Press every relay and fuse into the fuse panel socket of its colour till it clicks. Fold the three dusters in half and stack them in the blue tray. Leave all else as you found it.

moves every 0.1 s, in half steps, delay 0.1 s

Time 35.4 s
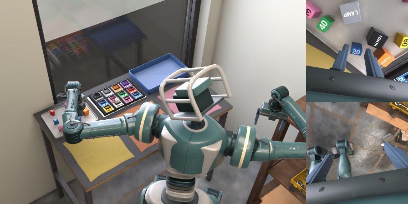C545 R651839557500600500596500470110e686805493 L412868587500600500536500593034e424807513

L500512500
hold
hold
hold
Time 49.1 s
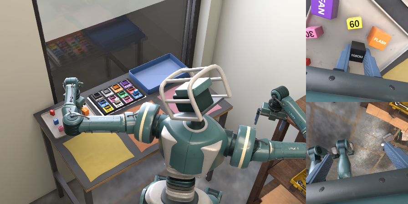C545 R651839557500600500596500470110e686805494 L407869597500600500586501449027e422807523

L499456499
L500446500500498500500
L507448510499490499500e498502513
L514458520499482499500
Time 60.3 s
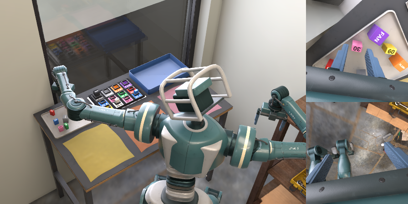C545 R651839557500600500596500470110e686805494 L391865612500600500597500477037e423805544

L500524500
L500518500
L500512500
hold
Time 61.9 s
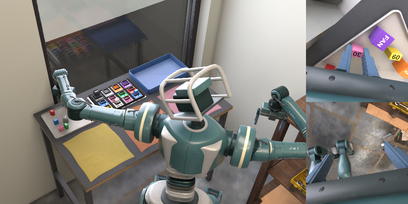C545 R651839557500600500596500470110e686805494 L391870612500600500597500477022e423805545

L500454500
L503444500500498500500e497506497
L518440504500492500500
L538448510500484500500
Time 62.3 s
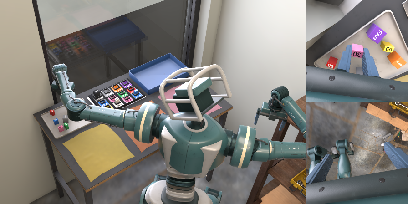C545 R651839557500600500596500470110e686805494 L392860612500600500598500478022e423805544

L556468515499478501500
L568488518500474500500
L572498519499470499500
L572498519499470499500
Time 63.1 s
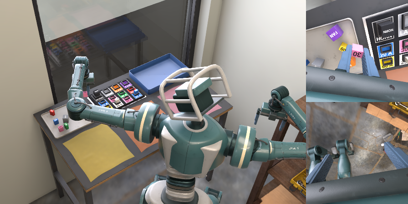C545 R651839557500600500596500470110e686805494 L419854620499600500599501517022e423805545

L570498521500470497500
L573500521499470499500
L573500521500470500500
L573498521500472500500
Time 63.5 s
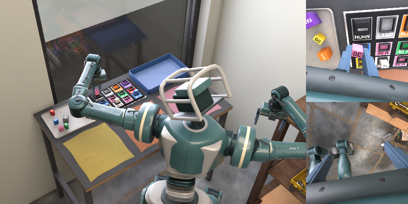C545 R651839557500600500596500470110e686805494 L435854625500600500593500538022e424806550

L572498519500472500500
L569502519500472500500
L556516518500476500500
L541532513500482497500
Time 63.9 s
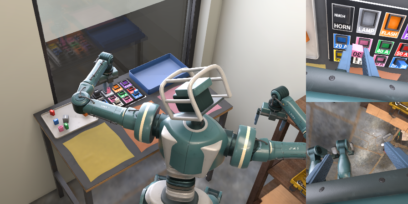C545 R651839557500600500596500470110e686805494 L449854629499600500583501555022e426807557

L523538506
L508532503500496500500
L501516501
L500506500
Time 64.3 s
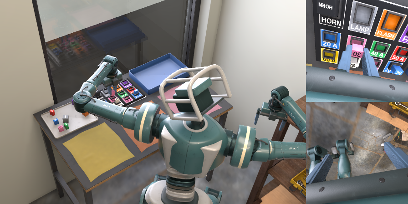C545 R651839557500600500596500470110e686805494 L454861630500600500579500561022e428808560

hold
hold
L497504500
L496510501
L496512501
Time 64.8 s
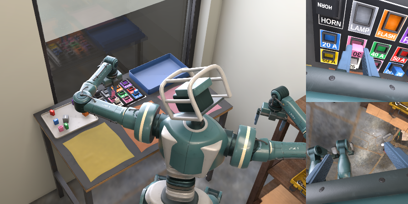C545 R651839557500600500596500470110e686805494 L453862630500600500580500561022e428808560

L497510500
L497506500
hold
hold
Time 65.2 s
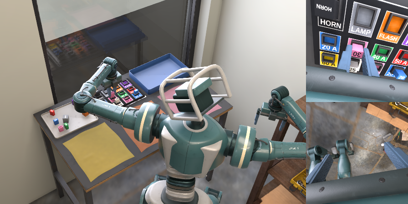C545 R651839557500600500596500470110e686805494 L453863630500600500580500561022e427808560

hold
L501500501
hold
L501504501
L501508501
L500510500
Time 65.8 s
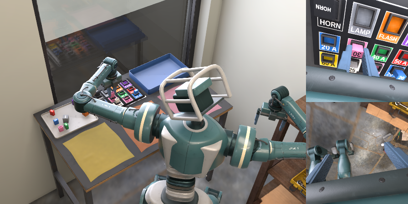C545 R651839557500600500596500470110e686805494 L453864631500600500579500561022e428808560

L500510500
L500512500
L500514500
L500518500
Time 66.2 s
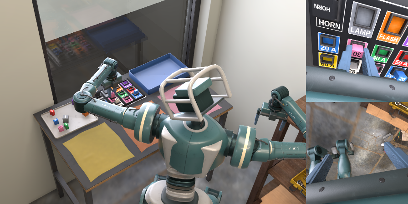C545 R651839557500600500596500470110e686805494 L453865631500600500579500561022e428808560

L500518500
L500520500
L501520501
L501518501
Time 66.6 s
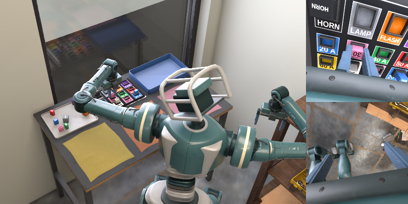C545 R651839557500600500596500470110e686805494 L453866631500600500579500561022e428808560

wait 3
L500514500
L500510500
L500506500
L501502501
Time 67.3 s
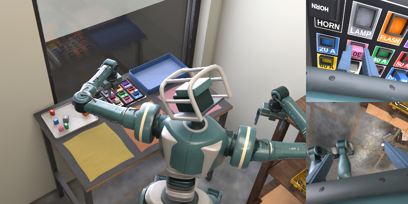C545 R651839557500600500596500470110e686805493 L453866631500600500579500561022e428808560

L501498501
L501494501
hold
hold
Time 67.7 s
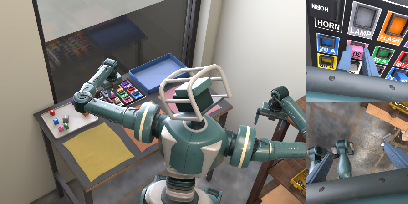C545 R651839557500600500596500470110e686805494 L453866631500600499579501561022e428808560

L500500500500500500500
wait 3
L500500500500500500513
hold
hold
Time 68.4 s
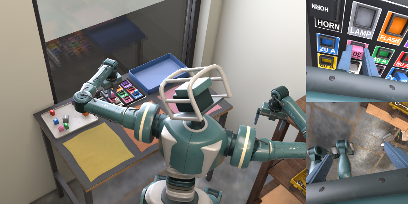C545 R651839557500600500596500470110e686805494 L453866631500600499579501561026e428808560

hold
hold
hold
L500486500
L499468499501500499500
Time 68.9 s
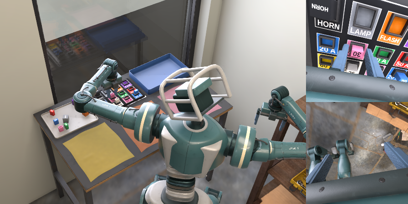C545 R651839557500600500596500470110e686805494 L453866631500600499579501561035e428808560

L494452497
L485450496500498500500
L459462492500492500500
L432480485500488500503
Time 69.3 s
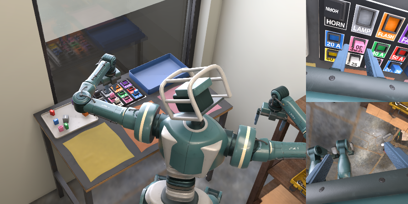C545 R651839557500600500596500470110e686805494 L451856630500600500579500561035e427807559

L420494481500484500500
L417500480500484500500
L418502482500484500500
L418502482500486500500
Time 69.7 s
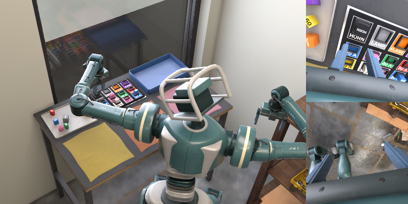C545 R651839557500600500596500470110e686805494 L434855626500600500572500570038e425806552

L418502482500486500500
L415500482500484500500
L418500482500484500500
L420502483500484500503
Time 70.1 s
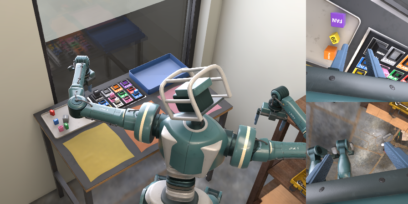C545 R651839557500600500596500470110e686805494 L416855622501600500563500577038e424804548

L429508485501486501500
L441516488501490501500
L465522492500494500500
L486526497
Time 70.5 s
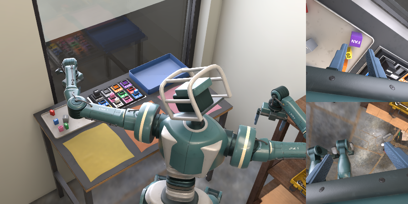C545 R651839557500600500596500470110e686805494 L402857619500600501556499583041e424804546

L499518501
L500506500
hold
hold
L501504501
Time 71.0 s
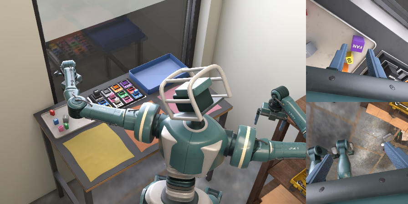C545 R651839557500600500596500470110e686805494 L402860619500600501556499583041e424804547

L501508501
L501514501499502501500
L501518501
L501524501
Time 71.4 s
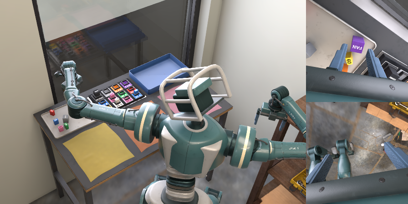C545 R651839557500600500596500470110e686805494 L402862619500600500556500583041e424804547

L501526501
L500524500
L500522500
L500516500
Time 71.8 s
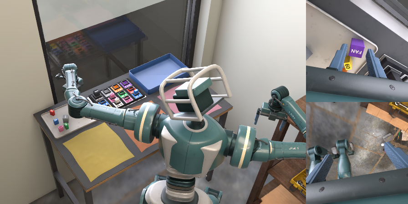C545 R651839557500600500596500470110e686805494 L402867619500600500557500582041e424804548

L500510500
L500506500
hold
hold
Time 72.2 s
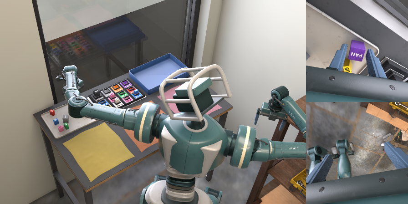C545 R651839557500600500596500470110e686805494 L402869619500600500557500582041e424805548

hold
L500500500500500500460
hold
hold
hold
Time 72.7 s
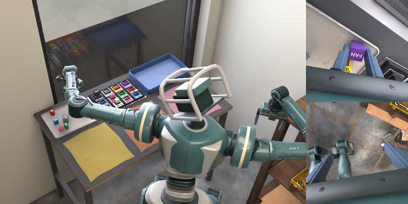C545 R651839557500600500596500470110e686805494 L402869619500600500557500582028e424805548

hold
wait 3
L500488500
L499472499
L499454499e497504494
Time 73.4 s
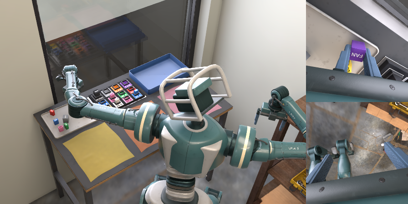C545 R651839557500600500596500470110e686805494 L402868619500600500557500582027e424804548

L501444501
L518444513500502500500
L536450523499506501500
L556468535500508500500
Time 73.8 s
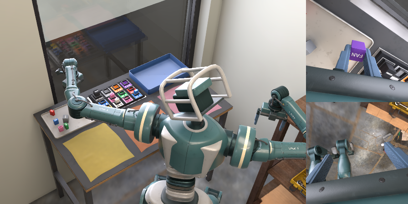C545 R651839557500600500596500470110e686805494 L404857621500600500557500582027e424805548

L566488542500508500500
L570498543500510500500
L572500545500510500500
L572498545500510500500
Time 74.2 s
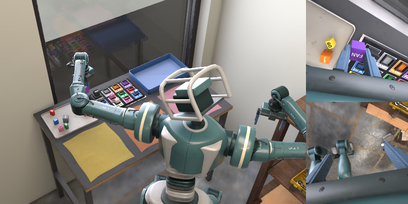C545 R651839557500600500596500470110e686805494 L418854630500600500563500578027e425806554

L572498545500510500500
L572498545500510500500
L570498546500510500500
L570498546500510500500
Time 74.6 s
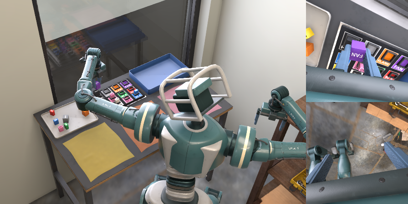C545 R651839557500600500596500470110e686805494 L433854639499600500568500573027e429808563

L572498545501510499500
L572498545501510499500
L569498545500510500500e535500553
L570498546500510500500
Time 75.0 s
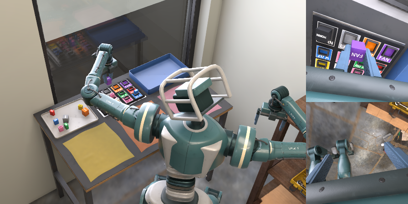C545 R651839557500600500596500470110e686805494 L448853649500600500573500568027e435810574

L572498545500510500500
L572500545500510500500
L567502543501508501500
L553518535503506500500
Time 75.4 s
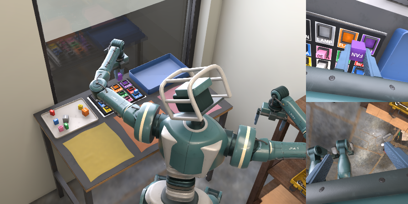C545 R651839557500600500596500470110e686805494 L463853658500600500578500563027e444810585

L535536522501504499500
L515540510
L507532504500502500500
L500518500
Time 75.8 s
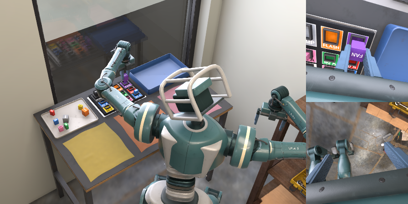C545 R651839557500600500596500470110e686805494 L469860662500600500579500561027e450812590

hold
hold
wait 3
L499502499
L499506499
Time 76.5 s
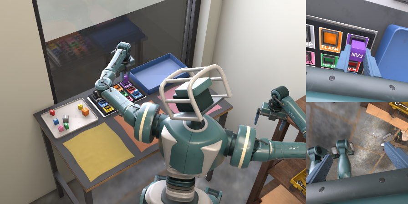C545 R651839557500600500596500470110e686805494 L469861662500600500580500560027e450813590

L500508500
L500510500
L500510500
L500510500
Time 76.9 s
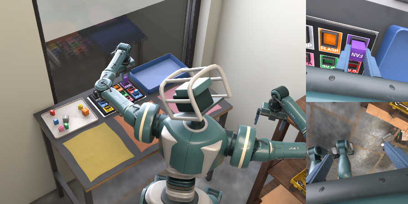C545 R651839557500600500596500470110e686805494 L469863662500600500580500560027e449814590

L501510501
L500512500
L500514500
L500516500
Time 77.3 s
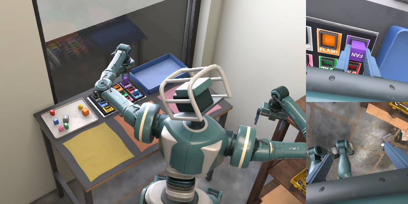C545 R651839557500600500596500470110e686805494 L469864662500600501580500560027e450814590

L500518500
L500520500
L500522500
L500518500
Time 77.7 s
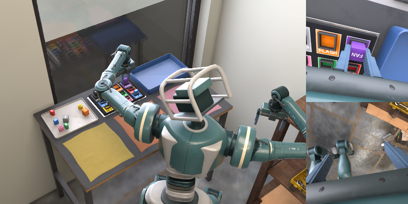C545 R651839557500600500596500470110e686805494 L469866662500600501580500560027e449815590

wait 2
L500512500
L500510500
L500506500
L500502500
L500498500
L500496500
hold
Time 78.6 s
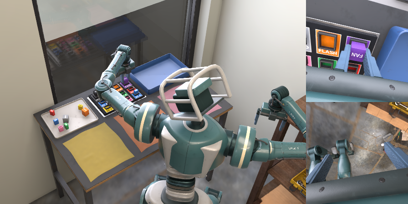C545 R651839557500600500596500470110e686805494 L469866662500600500580500560027e450815590

hold
L500496500500500500513
hold
hold
hold
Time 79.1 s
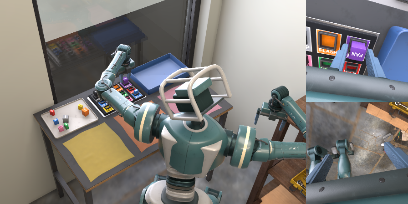C545 R651839557500600500596500470110e686805494 L469865662500600500580500560040e450815590

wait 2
L500486500
L499472499
L492456491500504500500
L479452481500508500500
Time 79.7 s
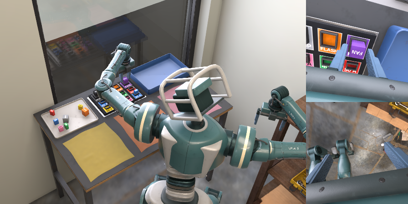C545 R651839557500600500596500470110e686805494 L469863662500600500580500560040e450814590

L459466464500516500500e461480466
L441486448500524500500
L430498440500528500500
L429502438500530500497
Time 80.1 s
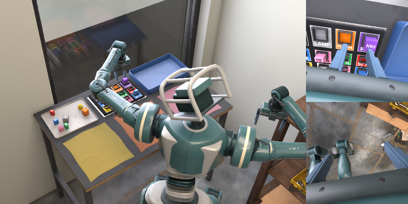C545 R651839557500600500596500470110e686805494 L461856655500600500586500551040e442811583

L430502437500530500497
L432500438500528500500
L432500438499528501500
L432500438499528501500
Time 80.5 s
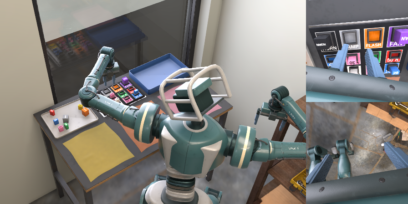C545 R651839557500600500596500470110e686805494 L446856642500600501595500532037e432809569

L430502440500528500500
L430502440499528499500
L430502440499530499500
L432500438500530500500
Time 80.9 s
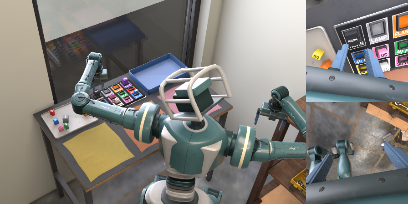C545 R651839557500600500596500470110e686805494 L432856629500600501599500512037e426806554

L432500438500528500500
L433502440500528500500e489492443
L439508445499526501500
L448514455500522500500
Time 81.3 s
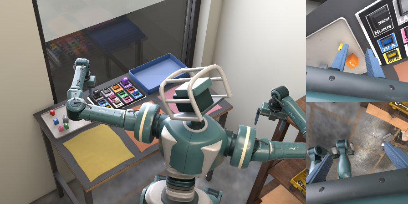C545 R651839557500600500596500470110e686805494 L418856616500600500600500491037e423803541

L469522474500512500500
L487526490
L497518497
hold
